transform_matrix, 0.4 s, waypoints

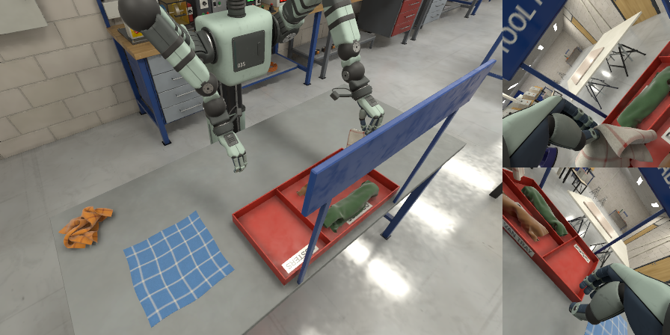R 424 -249 171, 0 0 -100, 100 0 0, 26, tips 13 20 104, 18 59 105, 4 58 106, -10 59 102. L 592 171 225, 18 -1 -98, -98 0 -18, 0, tips 12 -30 104, 18 -41 105, 4 -40 107, -11 -38 103. Base. Camera 943 -544 770, -58 39 -72, 57 82 -1
right matrix: 0.001 1.000 0.002 0.424 1.000 -0.001 0.000 -0.249 0.000 0.002 -1.000 0.171; gripper: 0.026; thumb: 0.013 0.020 0.104; index: 0.018 0.059 0.105; middle: 0.004 0.058 0.106; ring: -0.010 0.059 0.102
left matrix: -0.005 -0.984 0.179 0.592 -1.000 0.004 -0.007 0.171 0.006 -0.179 -0.984 0.225; gripper: 0.000; thumb: 0.012 -0.030 0.104; index: 0.018 -0.041 0.105; middle: 0.004 -0.040 0.107; ring: -0.011 -0.038 0.103
base: 0.000 0.000 0.000

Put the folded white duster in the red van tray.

right index: 0.018 0.060 0.105
left matrix: -0.004 -0.984 0.179 0.592 -1.000 0.003 -0.006 0.171 0.006 -0.179 -0.984 0.225; thumb: 0.016 -0.058 0.091; index: 0.016 -0.026 0.097; middle: 0.004 -0.029 0.101; ring: -0.011 -0.039 0.102
base: 0.005 -0.115 0.002
